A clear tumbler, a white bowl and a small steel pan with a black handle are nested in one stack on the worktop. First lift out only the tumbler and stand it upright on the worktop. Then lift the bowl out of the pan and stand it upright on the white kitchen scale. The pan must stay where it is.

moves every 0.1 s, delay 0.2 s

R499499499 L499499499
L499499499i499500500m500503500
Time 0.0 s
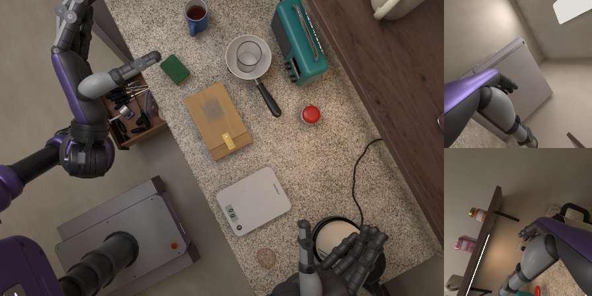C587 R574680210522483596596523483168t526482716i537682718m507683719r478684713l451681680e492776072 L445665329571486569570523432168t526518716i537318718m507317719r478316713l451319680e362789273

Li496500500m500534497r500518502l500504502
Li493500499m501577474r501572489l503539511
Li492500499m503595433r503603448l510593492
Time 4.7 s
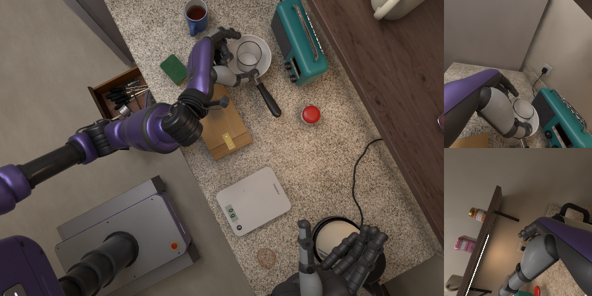C587 R574680210522483596596523483168t526482716i537682718m507683719r478684713l451681680e492776072 L522735339575557534542500409070t526485718i526353719m511424630r483430616l462432605e390774275

hold
hold
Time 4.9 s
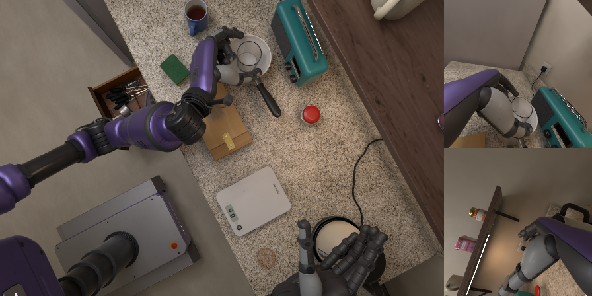C587 R574680210522483596596523483168t526482716i537682718m507683719r478684713l451681680e492776072 L523736339575557534541500409070t526485718i526353719m511424630r483430616l462432605e390774275

hold
Lt500496500i500504500
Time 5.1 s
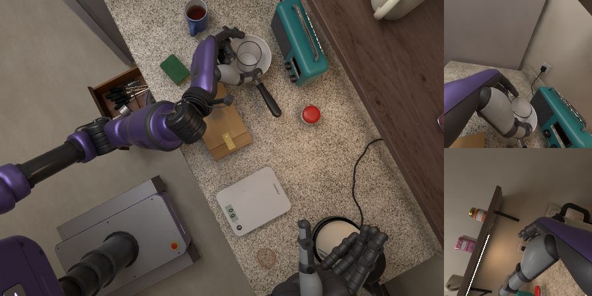C587 R574680210522483596596523483168t526482716i537682718m507683719r478684713l451681680e492776072 L523735339575557533541500409070t526485718i526353719m511424630r483430616l462432605e390774275

L499499500t500488500i500512500
hold
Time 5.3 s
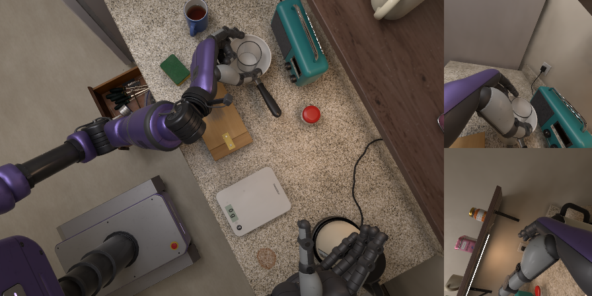C587 R574680210522483596596523483168t526482716i537682718m507683719r478684713l451681680e492776072 L523736339575557533541500409068t526483718i527354719m511424630r483430616l462432605e390774276

Lt500489500i500512500
Lt500491500i500512500
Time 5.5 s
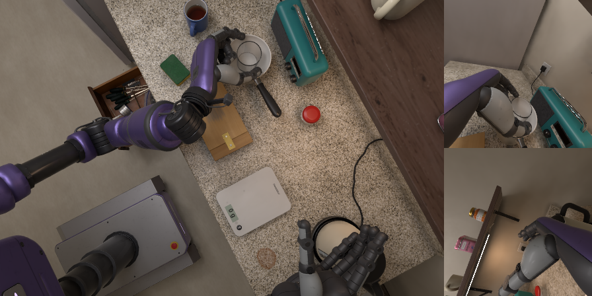C587 R574680210522483596596523483168t526482716i537682718m507683719r478684713l451681680e492776072 L523736339575557533541500409056t526475718i526363719m511424630r483430616l462432605e390774276

Lt500503500i500512500
Lt500502500i500506500
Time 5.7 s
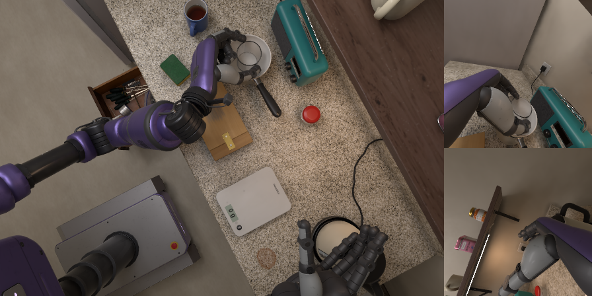C587 R574680210522483596596523483168t526482716i537682718m507683719r478684713l451681680e492776072 L523735339575557533541500409048t527471718i527371720m511424630r483430616l462432605e390774276

Lt500493499i500505499m500500498r500500498l501500498
L499499499t501480498i502514497m500501494r500500495l501499495
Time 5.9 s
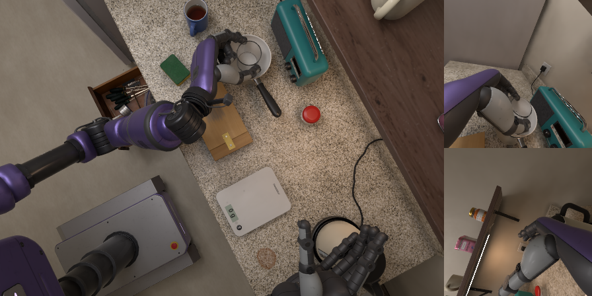C587 R574680210522483596596523483168t526482716i537682718m507683719r478684713l451681680e492776072 L523736339575557533541500409050t526475718i527373720m511424630r483430616l462432605e390774276

Lt502470495i503525494r500500495
Lm500500494r500500495l501499496
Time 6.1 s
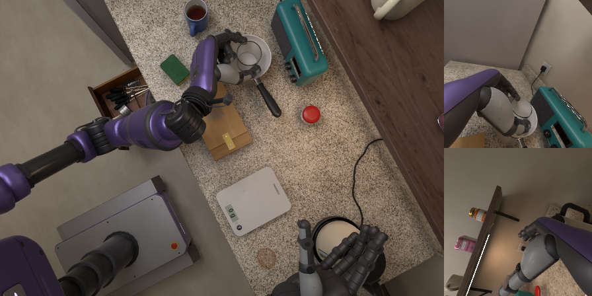C587 R574680210522483596596523483168t526482716i537682718m507683719r478684713l451681680e492776072 L523736339575557533541500409047t527472718i527374719m511424628r483430614l463431603e390774276

L498493500t502468494i503530493m500500494r500500495l501499496
L498486500m500500494r500499495l501499496
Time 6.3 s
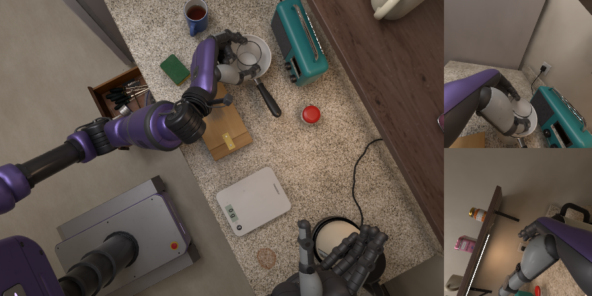C587 R574680210522483596596523483168t526482716i537682718m507683719r478684713l451681680e492776072 L523736339575557533541500409045t527470718i527374719m511425624r483430611l463431600e390774275

L499476500t501469495m500500495r500499495l501499496
L499470499t502469495i503529494m500500495r499499495l500499496
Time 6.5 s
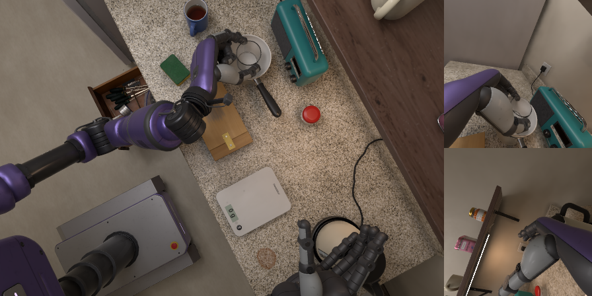C587 R574680210522483596596523483168t526482716i537682718m507683719r478684713l451681680e492776072 L523734339575557533541500409045t526470718i527374719m511425620r483430607l463430597e391774276

L499466499t503470495i503529493m501500495r499499495l500499496e520481506
L499467499m501499495r499499495l500499496e519481507
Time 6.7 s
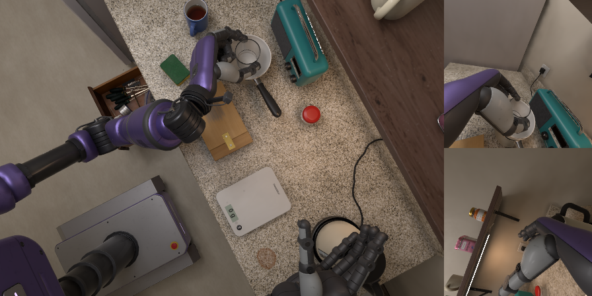C587 R574680210522483596596523483168t526482716i537682718m507683719r478684713l451681680e492776072 L523726339575557533541500409044t525469718i527375719m511424616r483429604l463429594e394771276

L499472500m500499496r500498496l500499496e516483505
L499478499e513486502
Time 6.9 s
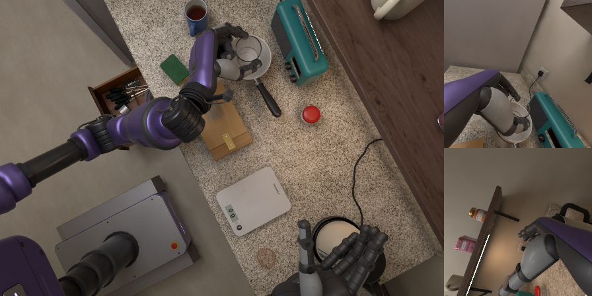C587 R574680210522483596596523483168t526482716i537682718m507683719r478684713l451681680e492776072 L523721339575557533541500409044t525469718i526375719m512424613r483429601l462428592e398767278

L498486499m500498498r500497498l500499498e508492501
hold
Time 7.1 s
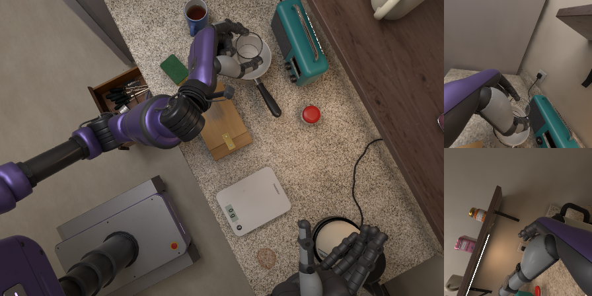C587 R574680210522483596596523483168t526482716i537682718m507683719r478684713l451681680e492776072 L523716339575557533541500409044t525469718i526375719m511423611r483428599l462427590e400764279

hold
Lm500499499r499498499
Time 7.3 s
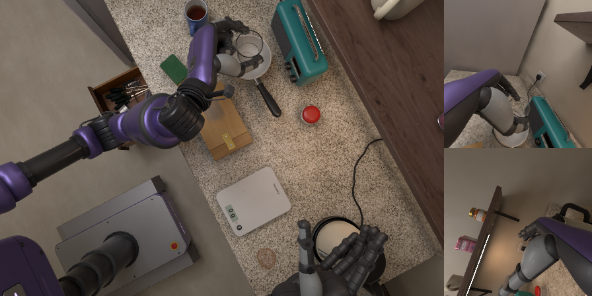C587 R574680210522483596596523483168t526482716i537682718m507683719r478684713l451681680e492776072 L522715339575558533541500409045t525469718i526375719m512422610r483426598l461427589e400764279

L497498500
L490498502500499500500
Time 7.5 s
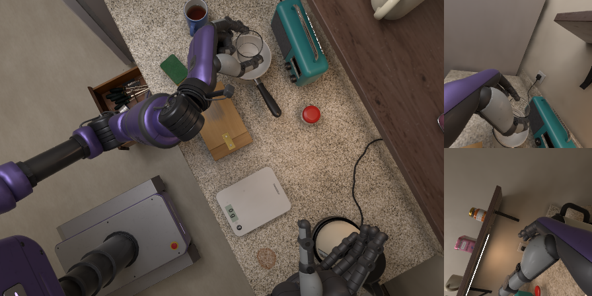C587 R574680210522483596596523483168t526482716i537682718m507683719r478684713l451681680e493776072 L523716339575557533541500409045t525469718i526375719m512421610r483425598l461427589e400764279

L480498506500498500500
L469498511500497499500
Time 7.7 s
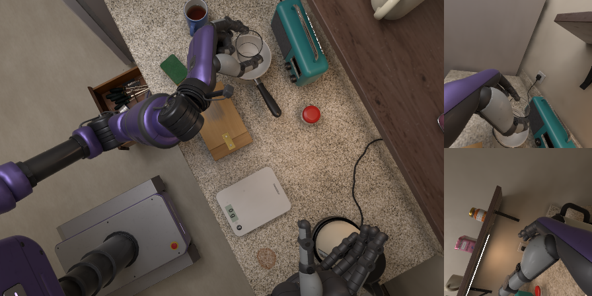C587 R574680210522483596596523483168t526482716i537682718m507683719r478684713l451681680e493776072 L521716340575557534541500409045t525469718i526375719m512421609r482425598l461427589e400764279

L460498515500496499500e482507509
L453498517500496500500e478507512
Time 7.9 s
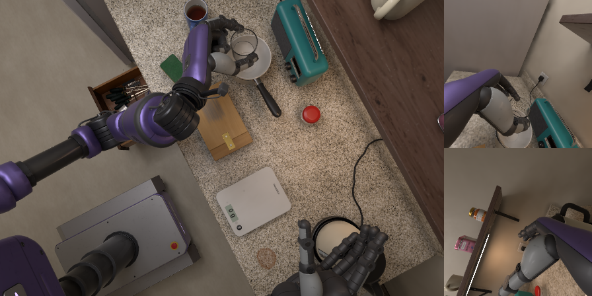C587 R574680210521483596596523483168t526482716i537682718m507683719r478684713l451681680e493776072 L515716342574557535543500410045t525469718i526375719m512421609r482425598l461427589e396766280

L449498519500495501500e477507513
L448498520500495501500e477507512
